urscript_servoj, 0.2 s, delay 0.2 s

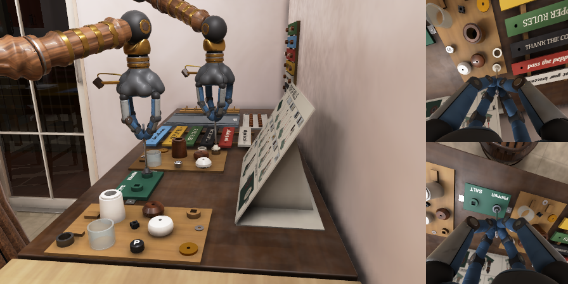R joints 21 33 -75 96 32 -103 -1, 565 47 146, 0 0 -100, 50 87 0, 6, tips 0 -14 178, 13 -1 179, 0 12 179, -12 -1 179. L joints 41 73 -109 77 76 -68 -19, 743 276 146, 0 0 -100, -50 86 0, 1, tips 0 10 179, 11 0 179, 0 -11 179, -10 0 179. Torso joints 563. Base. Camera 863 -802 390, -11 95 -30, 99 11 -1
servoj([0.3703, 0.5706, -1.3045, 1.6760, 0.5567, -1.7981, -0.0176]) # right
rq_move(247) # right
set_thumb([0.000, -0.014, 0.178]) # right
set_index([0.013, -0.001, 0.179]) # right
set_middle([0.000, 0.012, 0.179]) # right
set_ring([-0.012, -0.001, 0.179]) # right
servoj([0.7238, 1.2704, -1.9057, 1.3388, 1.3316, -1.1829, -0.3297]) # left
rq_move(253) # left
set_thumb([0.000, 0.010, 0.179]) # left
set_index([0.011, 0.000, 0.179]) # left
set_middle([0.000, -0.011, 0.179]) # left
set_ring([-0.010, 0.000, 0.179]) # left
set_torso([0.563])
set_base([0.000, 0.000, 0.0000])

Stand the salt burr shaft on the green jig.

servoj([0.3711, 0.5709, -1.3037, 1.6802, 0.5575, -1.8021, -0.0167]) # right
rq_move(200) # right
set_thumb([0.000, -0.034, 0.179]) # right
set_index([0.032, -0.001, 0.179]) # right
set_middle([0.000, 0.032, 0.179]) # right
set_ring([-0.033, -0.001, 0.179]) # right
servoj([0.7293, 1.2776, -1.9005, 1.3512, 1.3338, -1.1918, -0.3263]) # left
rq_move(255) # left
set_thumb([0.000, 0.004, 0.175]) # left
set_index([0.003, 0.000, 0.175]) # left
set_middle([0.000, 0.000, 0.173]) # left
set_ring([-0.001, 0.000, 0.174]) # left
set_base([0.000, 0.000, -0.0004])
